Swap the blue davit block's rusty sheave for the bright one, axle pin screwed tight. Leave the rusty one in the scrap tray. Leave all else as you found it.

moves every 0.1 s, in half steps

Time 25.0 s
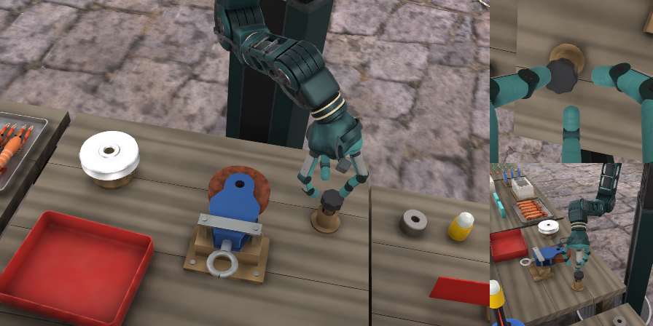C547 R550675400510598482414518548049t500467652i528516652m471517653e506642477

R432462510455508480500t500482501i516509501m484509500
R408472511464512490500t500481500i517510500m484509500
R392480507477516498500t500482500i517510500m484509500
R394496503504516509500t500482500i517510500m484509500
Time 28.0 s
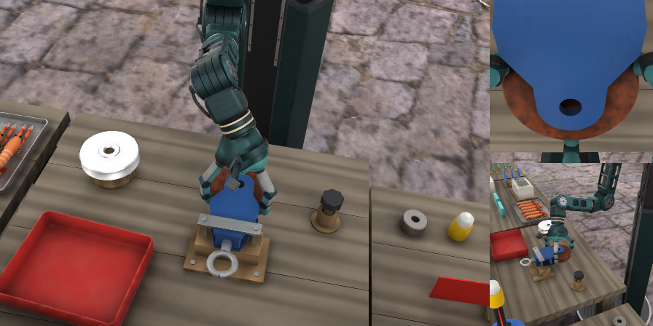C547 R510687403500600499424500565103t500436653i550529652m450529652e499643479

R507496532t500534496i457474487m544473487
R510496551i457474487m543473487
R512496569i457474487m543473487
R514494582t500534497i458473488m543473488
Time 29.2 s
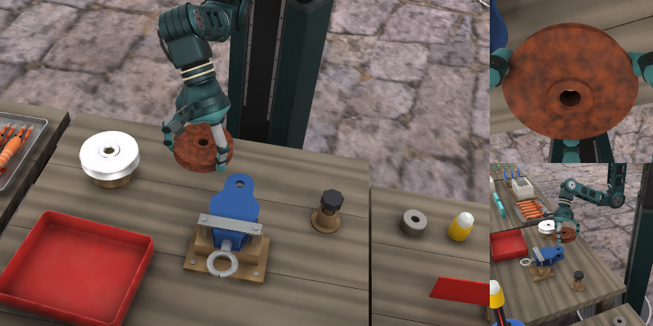C547 R489678421500600501446500584103t500436653i549528652m450529652e501643496

R424486419500530500500i459472488m542470488
R429486415498530501500i456474487m545474487
R430490417499530503500
R431490414497530502500
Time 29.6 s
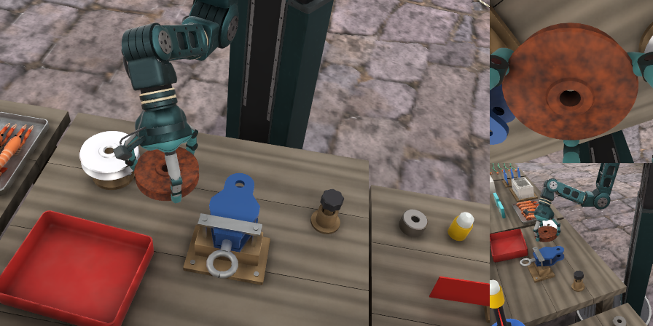C547 R473678403501600501467499594103t500436653i549528652m450529652e494642478

R431488414497530502500
R431488414498530501500
R432488413498530501500
R432486413497530502500
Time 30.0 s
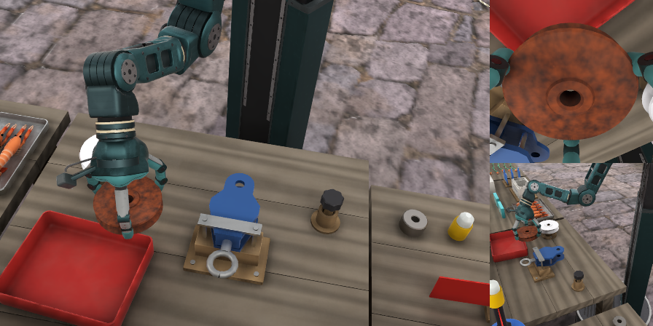C547 R458679384501600501489499599103t500436653i549528652m450529652e485636461

R432488416497530502500
R435496421497528502500
R444506431497526502500
R466514456497516502500
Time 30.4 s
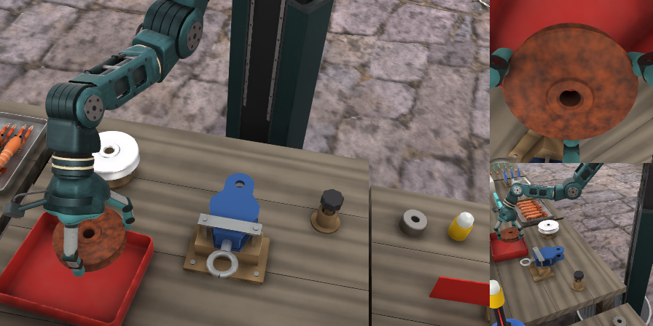C547 R445682368501600501509499600103t500436653i549528652m450529652e477626446

R485516481
R498506497
hold
hold
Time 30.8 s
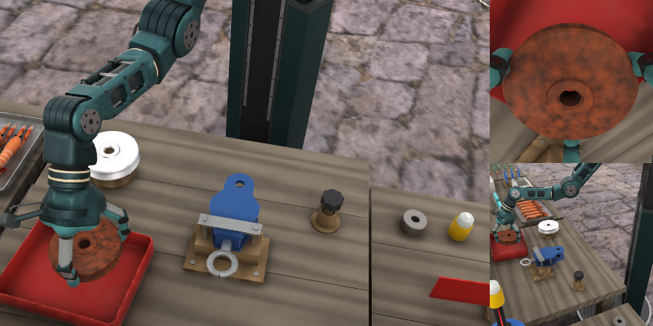C547 R444685367500600500510500600103t500436653i549528652m450529652e476624443

hold
R500514500
R500538500
R502548503
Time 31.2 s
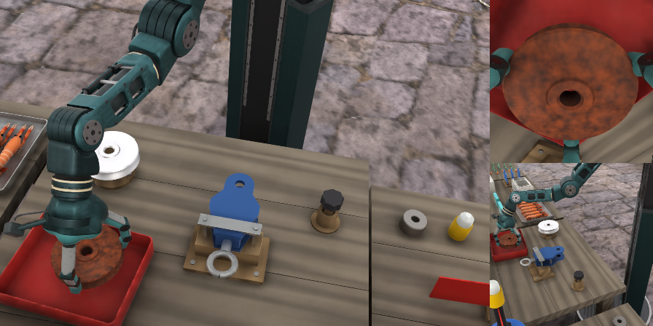C547 R444693366500600500510500600103t500436653i549528652m450529652e475624443

R500540500
R501528502
R501516502
R498502501
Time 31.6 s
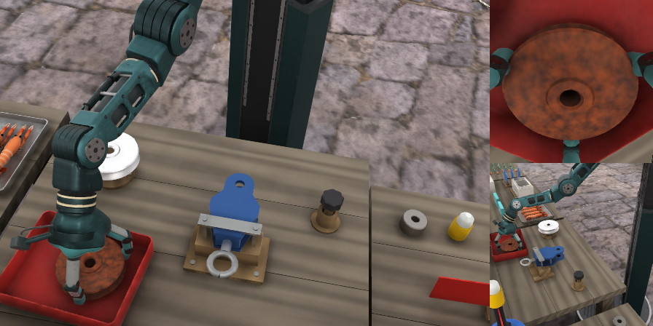C547 R444701366500600500510500600103t500436653i549528652m450529652e474622441

hold
hold
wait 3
R502488503
hold
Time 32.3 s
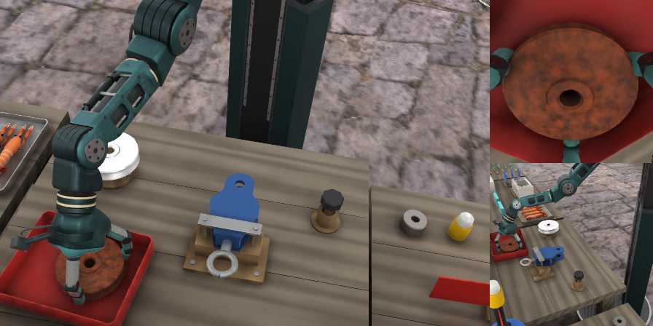C547 R444701367500600500510500600103t500436653i549528652m450529652e474622441

hold
hold
R500496500500498500500t500518500i476486497m524486497
R500496500500494500500t500499500i500500501m500500501
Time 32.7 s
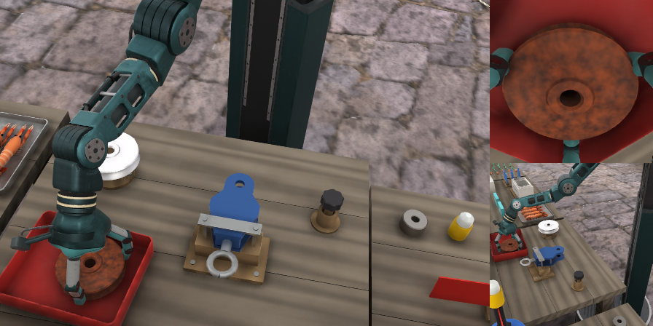C547 R444701366500600500509500600104t500435653i550529652m449529652e474621440

R502494503500492500500
R501496502500492500500t500499500i501500500m500500501
R501498502502494499500t500499500m501500500
R501492502502494499500t500498500i500500499m500500499
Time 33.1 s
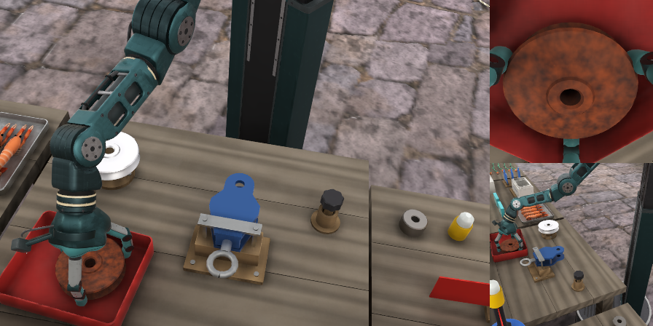C547 R444700367500600500503500600111t500433652i553531652m446531652e473621440

R501468502t500494500i507504500m493504500
R501442504500498500500t500489500i513508500m488507500
R501424516496494505500t500493500i512507500m489506500
R502420532494486509500t500499500i506503500m495503500
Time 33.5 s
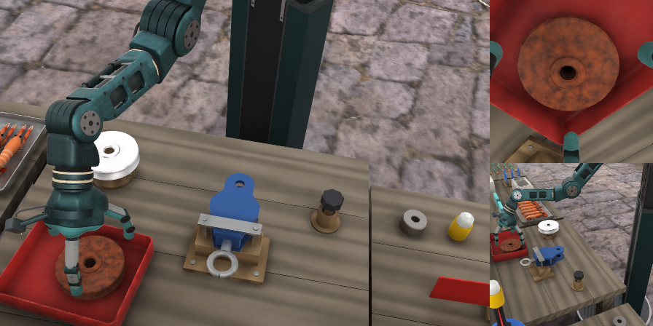C547 R444687369497600497499503600136t500423653i566538652m434538652e476625445

R502426554491480511500i499500500m501500500
R503438577487474516500
R505450598484468520500
R503460613485464524500
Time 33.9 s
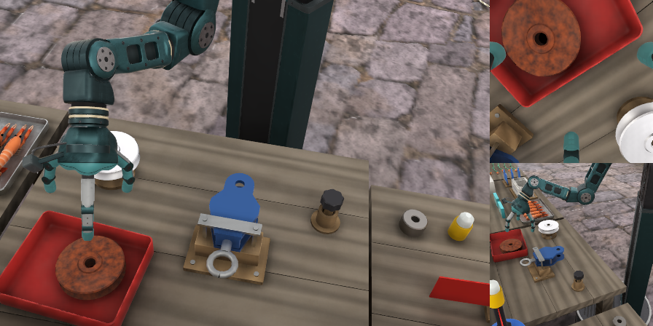C547 R444673385486598483477513596132t500426653i564537652m436537652e482636463

R503468623484464527500
R503478628486464529500
R503488630488466529500
R503496628492470527500
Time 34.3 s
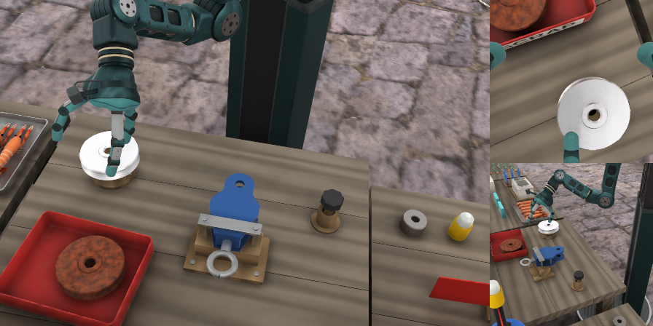C547 R444668413471590467449515585132t500426653i564537652m436537652e495643487

R503502616492474524500
R502506585495482518500
R501508552499490510500
R501506523
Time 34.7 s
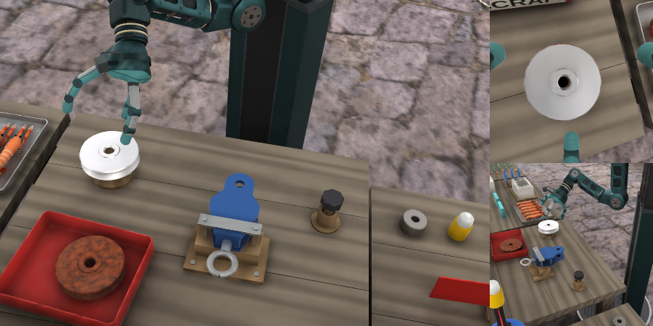C547 R445668429465585460438511578132t500426653i564537652m436537652e508643496

R500504507501500502500
hold
hold
hold
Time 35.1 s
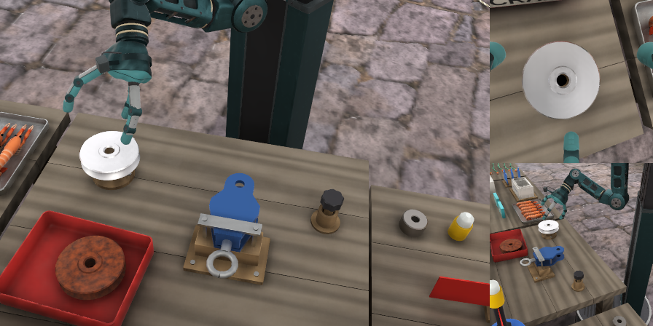C547 R445668429465584460438511578132t500426653i564537652m436537652e509643497

hold
R499502498
hold
hold
hold
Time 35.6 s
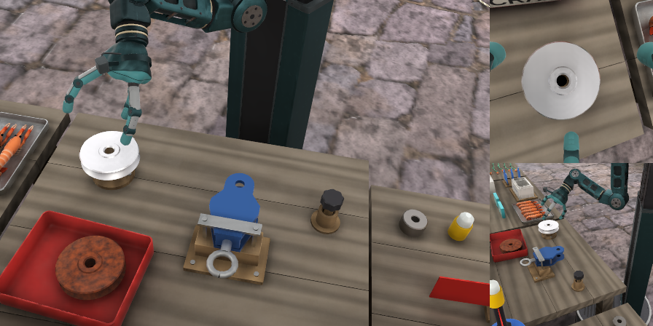C547 R445668429465584460438511578132t500426653i564537652m436537652e508643497

R499508498511500491500t500498500i502501500m498501500
R497518495521500481500
R492528488530500473500
R488536486538500467500
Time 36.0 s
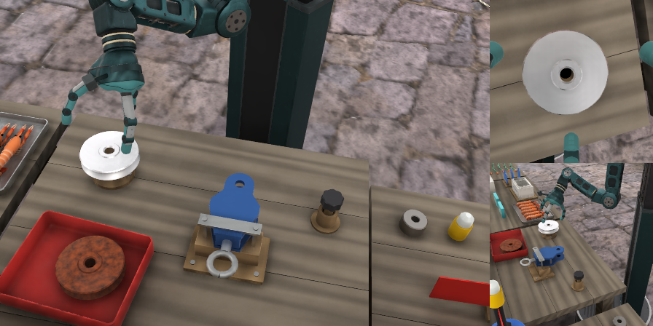C547 R444674428479595476440507579136t500424653i566538652m434538652e499643491

R488544486540500463500
R491550487537500466500
R496550493524500479500
R499548498511500491500
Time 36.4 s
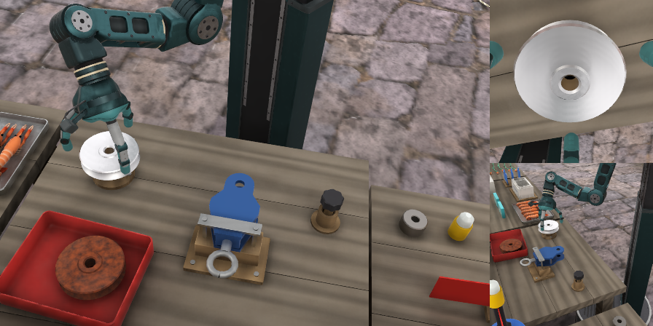C547 R443685426499600499440500580136t500424653i566538652m434538652e485641480

R500544500505500497500
R500536500
R500522500
hold
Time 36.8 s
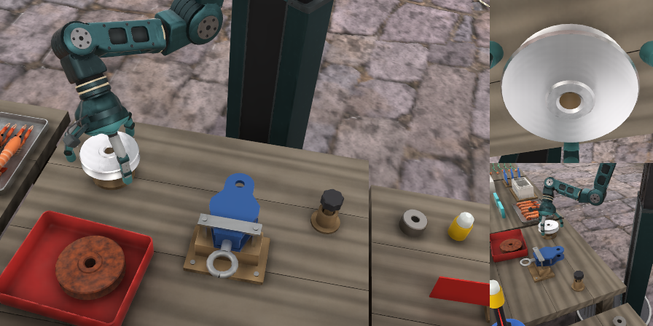C547 R443691426500600501440500580136t500424653i566538652m434538652e484641480

hold
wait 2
Rt500504500i497498500m503498500
Rt500510500i493496500m508496500
R500498500t500512500i489494500m511494500
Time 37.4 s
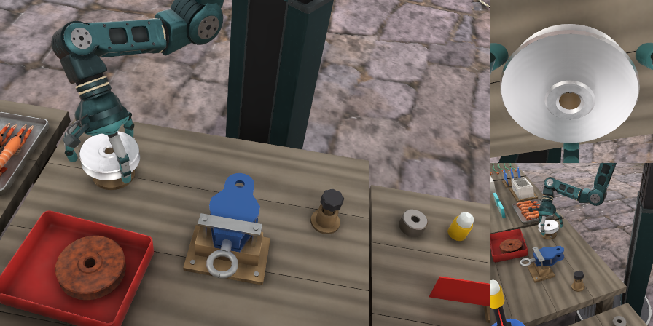C547 R443691426500600500440500580124t500430653i562536652m439535652e485641480

Rt500509500i489494500m511494500
Rt500505500i489494500m511494500
Rt500495500i489494500m511494500
Rt500499501i493496501m508496501
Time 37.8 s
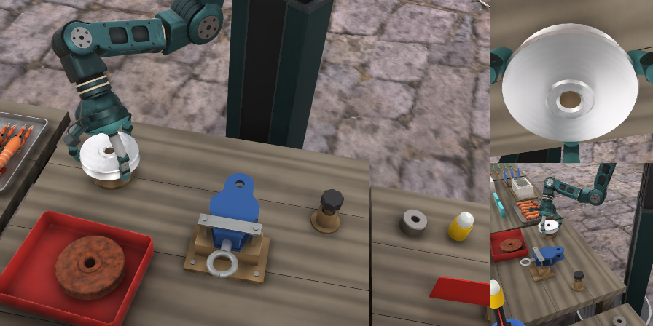C547 R443691427500600500440500580108t500433653i552530652m448530652e485641480

Rt500517501i476486498m524486498
Rt500533498i459476490m541476490
Rt500537496i454473485m547473485
R499500498
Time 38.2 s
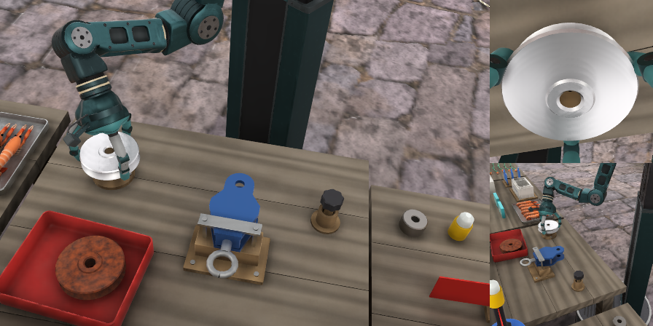C547 R443691426500600501440499580103t500436653i550529652m451529652e485641480

R500492500
R501480502
R506462501497498499500
R518454502497496499500
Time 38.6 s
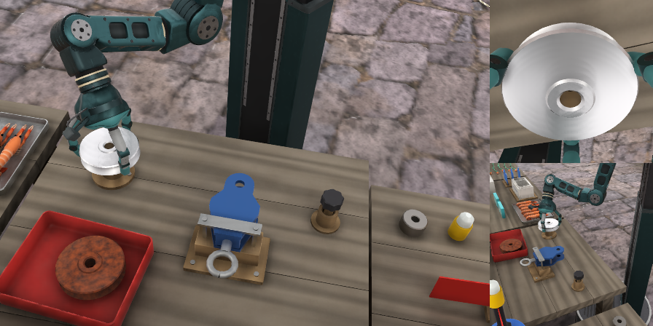C547 R444686427500600500440500580102t500436653i549529652m451528652e485641480

R550464507500494500500
R583484512500492500500
R598496517500490500500
R599498515500490500500
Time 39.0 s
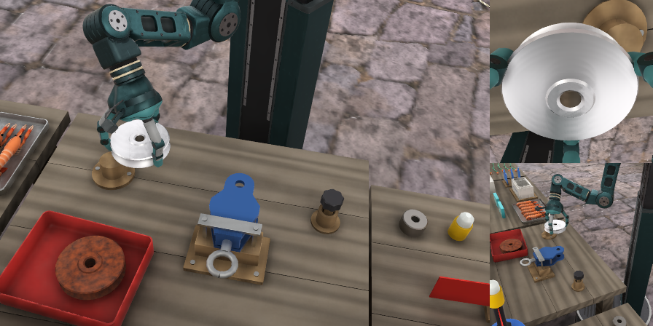C547 R462683429500600500435500576102t500436653i549529652m451528652e494643486

R599500515500492500500
R599500515499492498500
R598500517499490498500
R598500517500490500500
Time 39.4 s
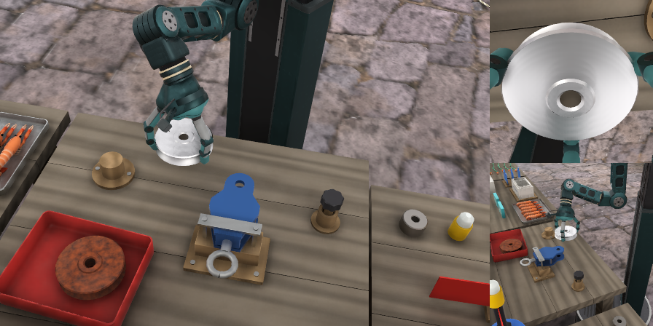C547 R484684433499600500430500571102t500436653i549529652m451528652e504643498

R599500515500492500500
R598500514499494498500
R593500505501492497500
R583502498501492497500m545475486
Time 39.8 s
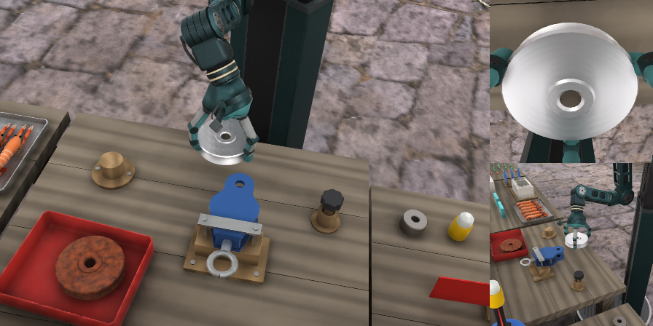C547 R505685435499600500425499567102t500436653i549529652m451528652e504642509

R569502485499492498500
R553502472499494498500m545475486
R530500463m545475486
R511498466m545475486
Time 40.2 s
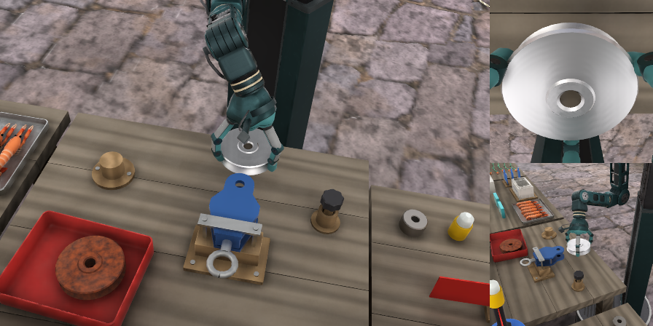C547 R514686429499600500423499564102t500436653i549529652m451528652e500642505

R501498480m545476486
R498496494m545476486
Rm545476486
Rm545476486
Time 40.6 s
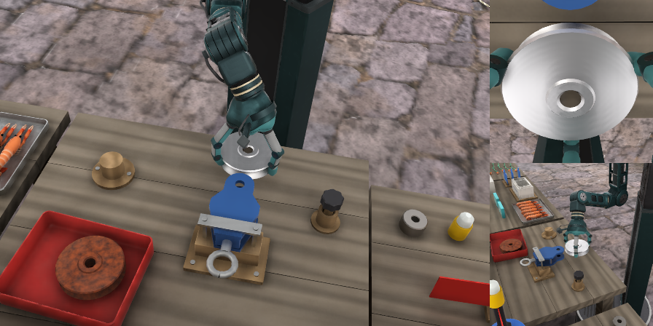C547 R514686427500600500423500564102t500436653i549529652m451528652e500643503

R499496498m545476486
R497500485i455475486m545476486
R494502470i455475486m545476486
R492500455i455475486m545476486
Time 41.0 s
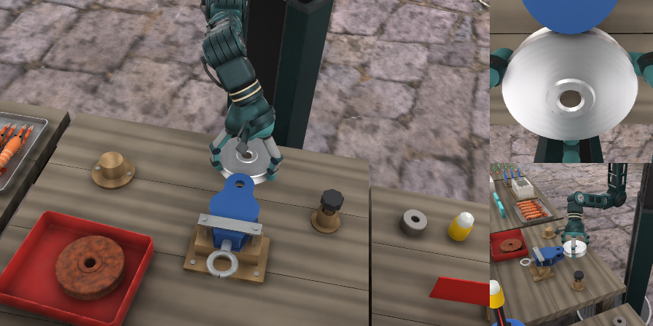C547 R513687423500600500423500564102t500436653i549529652m451528652e500643500

R489498445i454475486m546476486
R489496440i454475486m546476486
R490494442i454475486m546476486
R491494451i455475486m546476486
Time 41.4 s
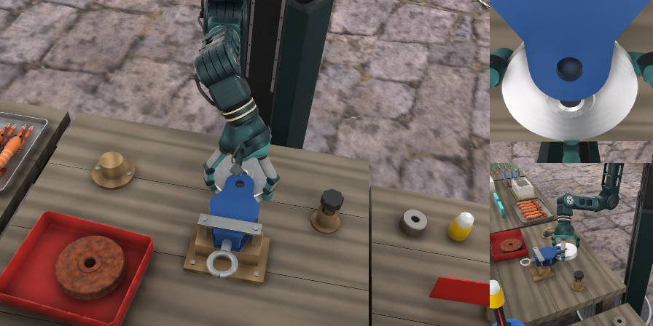C547 R511687410500600501423500564102t500436653i549529652m451528652e500643487

R493494461i455475486m546476486
R495494467i455475486m546476486
R496494472i455475486m546476486
R497494485i455475486m546476486
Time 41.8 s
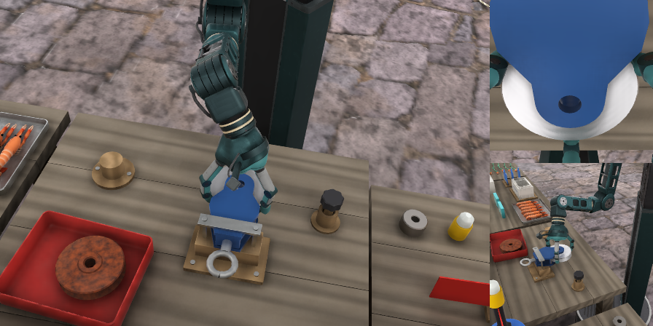C547 R510687403500600500423500564102t500436653i549529652m451528652e499643479

R499494496i455475486m546477486
Ri455475486m546477486
Ri455475486m546477486
R500498500t500526500i465481492m536482492
R500498500500498500500t500509501i487493500m513494500
R499498503500496500500t500499500i500500501m500500501
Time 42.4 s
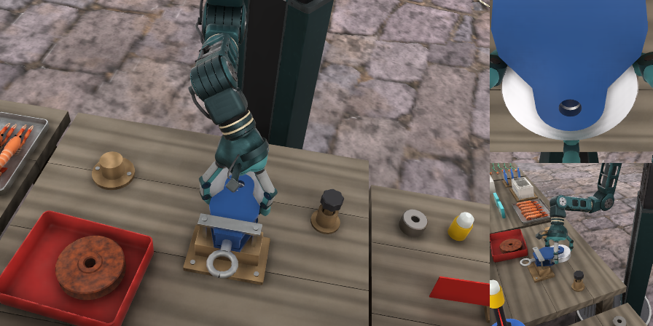C547 R510687402500600500423500564104t500435653i550529652m450529652e499642478

R499498503500496500500t500499500i501500500m499500500
R499498503500496500500t500499500i501501500m499501500
R500498500500496500500t500499500i501501500m499501500
R498494501t500497500i505503500m495503500
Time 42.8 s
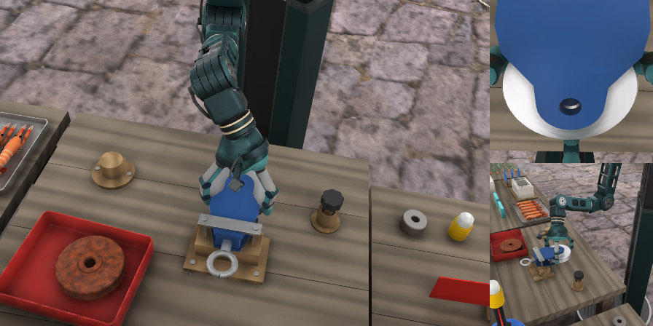C547 R510687403500600500421500561110t500432652i553530653m448530653e499642478

R499476503500498500500t500492500i511506500m488507500
R504452502499498498500t500490499i513507499m486508499
R518430502491496494500t500496500i507504500m492505500
R538420503483494489500t500502500m498501500
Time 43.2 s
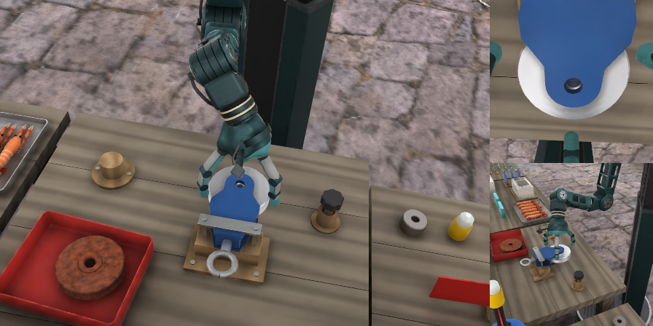C547 R512677403502600497420504560135t500423652i564537652m435538653e499642477

R567434506473492485500
R589456508463488481500
R601480507459488479500t500501500m501499500
R605498507459488479500i499500500
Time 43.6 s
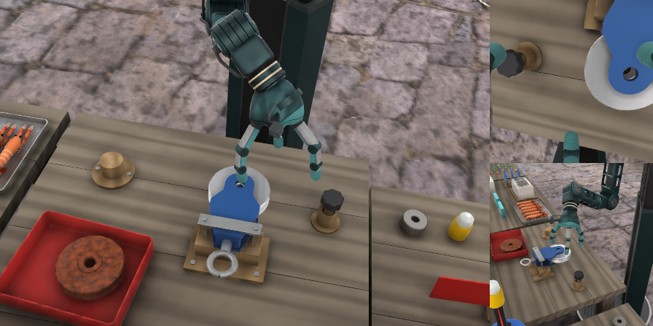C547 R530667403516595473418528549132t500426652i564537653m436537653e500643488

R603514506463488481500
R595524506468490485500
R570526504478494488500
R544524502486498493500
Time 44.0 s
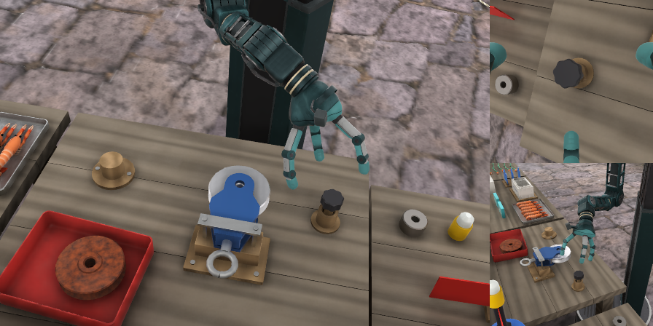C547 R550670404528584453419547535130t500427652i564537653m436537653e498643498

R520514501
R506506501
hold
hold
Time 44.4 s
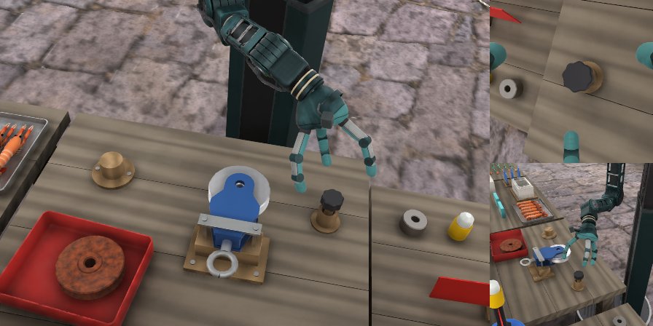C547 R553672404529582451419549533130t500427652i564537653m436537653e497643499

R502504496511498505500t500502500i498499500m502499500
R504510492523498513500t500508500i494496500m507496500
R507514486536500522500t500511500i490494500m510494500
R512518482544500526500t500510500i490494500m510494500
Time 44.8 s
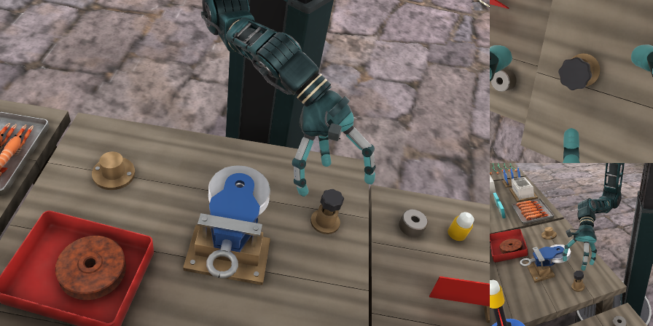C547 R554674403522591465415535539117t500434652i558534653m442533653e501643489

R513522479546500529500t500507500i490494500m510494500
R511526481543502529500t500504500i490494500m510494500
R508530487533502521500t500504500i490494500m510494500
R504534495522500512500t500506500i490494500m510494500
